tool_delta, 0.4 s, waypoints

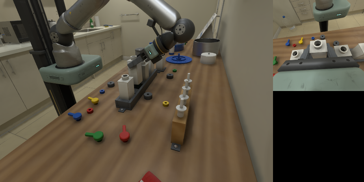R -23 190 581, -78 55 29, 39 7 92, 52. Base. Camera 330, -3 49 87, 100 7 0

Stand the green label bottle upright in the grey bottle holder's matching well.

R494500504500500500496 B500499500
